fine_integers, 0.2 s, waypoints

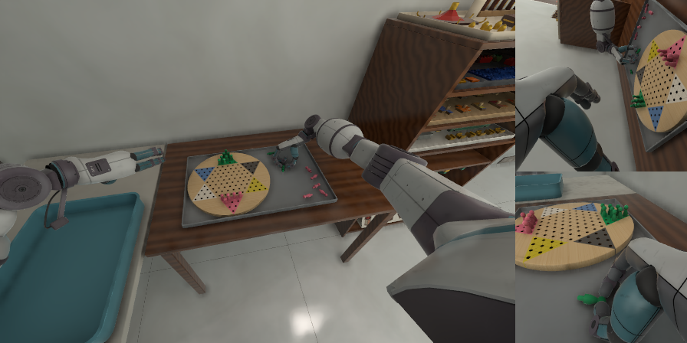R 736 -447 5, -40 36 -84, 66 75 0, 1, tips 25 41 133, 27 71 136, 9 54 93. L 730 113 267, 72 -24 -66, 12 97 -22, 119, tips 21 14 152, 30 -130 154, 6 -130 154. Base. Camera 186 -35 685, 62 -30 -72, -44 -90 0
73602,-44730,530,-9209,-24278,-2726,98,2534,4104,13317,2723,7074,13614,878,5410,9264,72955,11275,26663,317,23065,-3154,11900,2140,1363,15190,2991,-12968,15357,579,-13020,15446,0,0,0

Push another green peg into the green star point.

73552,-44639,115,-9188,-24277,-2736,29,2534,4804,12917,2823,6474,13114,878,5310,8864,73028,11249,26614,316,23073,-3151,11900,2139,1349,15195,2994,-12957,15361,579,-13008,15449,-4,-8,-2
